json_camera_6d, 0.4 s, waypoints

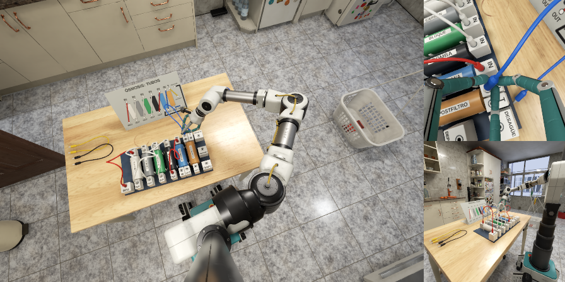R -157 -56 1092, -50 42 75, 47 -60 65, 10, tips 0 -17 199, 8 5 198, -6 5 198. Base. Camera 1121, 0 -36 -93
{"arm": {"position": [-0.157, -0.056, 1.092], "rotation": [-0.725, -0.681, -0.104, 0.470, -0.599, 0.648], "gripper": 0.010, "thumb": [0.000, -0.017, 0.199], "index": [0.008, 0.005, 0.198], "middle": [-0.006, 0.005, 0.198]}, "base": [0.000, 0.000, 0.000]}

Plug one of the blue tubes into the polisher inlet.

{"arm": {"position": [-0.155, -0.045, 1.089], "rotation": [-0.626, -0.569, -0.534, 0.293, -0.806, 0.515], "gripper": 0.000, "thumb": [0.000, -0.005, 0.195], "index": [0.007, -0.002, 0.196], "middle": [-0.005, -0.005, 0.196]}, "base": [0.000, 0.000, 0.000]}
